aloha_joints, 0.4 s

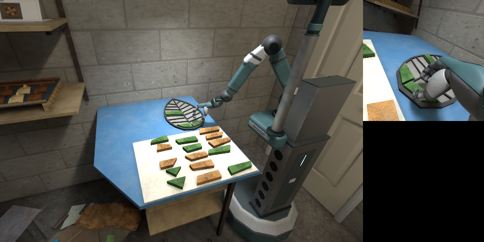R joints -59 25 131 -24 35, 303 462 64, -15 41 -90, 85 52 10, 39, tips 15 20 124, 21 74 125, 4 74 126. Torso joints 567. Base. Camera -640 916 711, 79 -28 -54, -32 -95 2
[-1.027, 0.440, 2.278, -0.427, 0.608, 0.41, 0.015, 0.020, 0.124, 0.021, 0.074, 0.125, 0.004, 0.074, 0.126, 0.567, 0.000, 0.000, 0.000]

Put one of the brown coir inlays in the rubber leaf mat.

[-1.065, 0.419, 2.297, -0.401, 0.524, 0.81, 0.015, -0.002, 0.124, 0.021, 0.098, 0.125, 0.004, 0.096, 0.126, 0.567, 0.000, 0.000, 0.000]
